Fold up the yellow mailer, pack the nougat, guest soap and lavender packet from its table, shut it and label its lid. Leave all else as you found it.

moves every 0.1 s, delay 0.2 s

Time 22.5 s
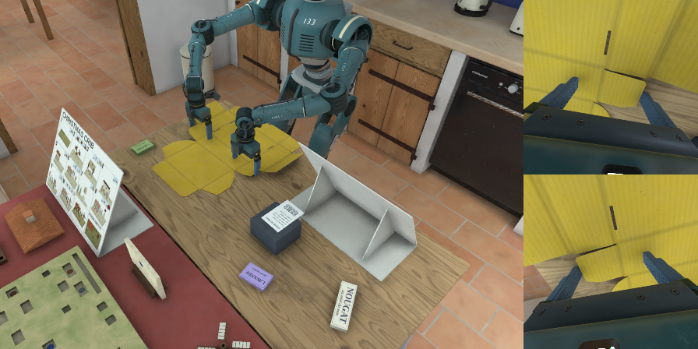C544 R440748574502600498568497426110e440676648 L485747525498600502568503427110e560676526

R518479483496499497460 L483480519504501503460e493489502
R522492477490499491460e501501498 L478493525510501509460
R525508473484499485460e500515504 L476509528516501514460
R526525472481499482460e500529509 L475526528520502517460
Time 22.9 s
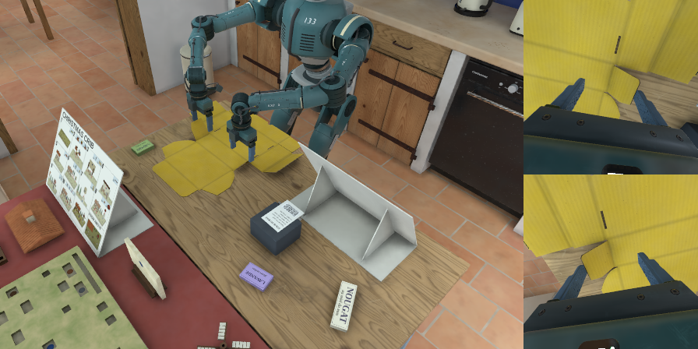C544 R444736570503600495568494427084e440672646 L480735530495600504569506428080e557670526

R522542476482499481467e501538513 L480542522521501516500
R512551487488500485500 L490548511516500511500
R508525489489500491500 L490521509510500510500
R506508497 L497508507
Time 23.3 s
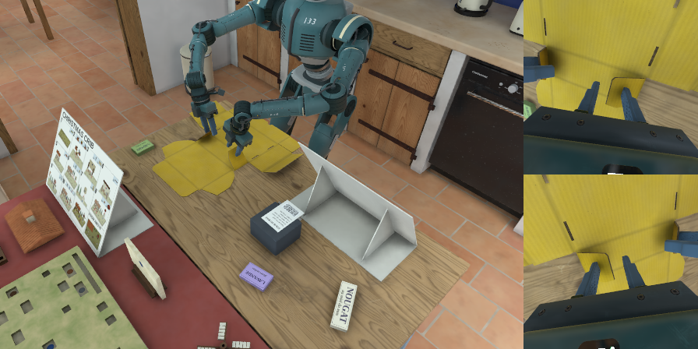C544 R453745561524594476564466431040e441679648 L472744538477594526565535432040e559678526

R503507498 L499508503
R501506498499500499500 L498506500
L499505501
L499505501
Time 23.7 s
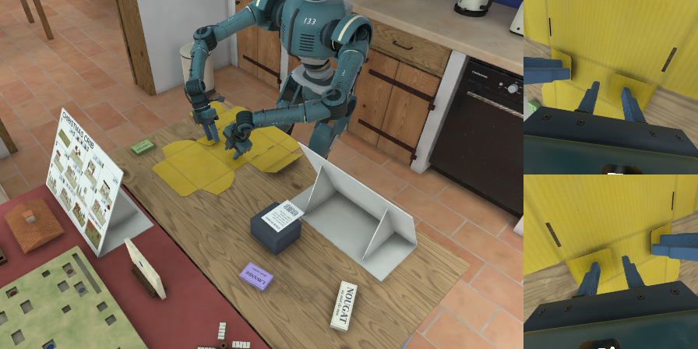C544 R454748559528591469562459434040e441685650 L471747540471591531562542434040e561684527

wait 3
R501506499 L499506501
R500504499500500500510 L499505501501500500510
R499492501502500501500 L500498500500500499500
R496478504505500504540 L502492497498500498527
R489470512513500511540 L504485495497500497500
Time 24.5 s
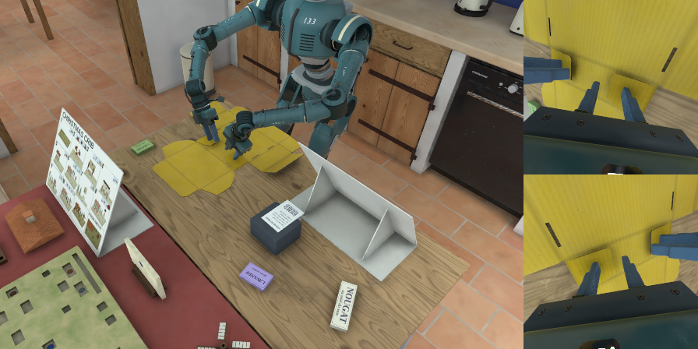C544 R455748559528591469562459433044e441684650 L470747541471591531562543434047e560683527

R486470519519500517500e499462486 L504479495496500496500
R496472521516500517493 L507481493492500492500
R511476521509500514500 L510484490488501489519
R529487526502501511500 L511485488486501488500
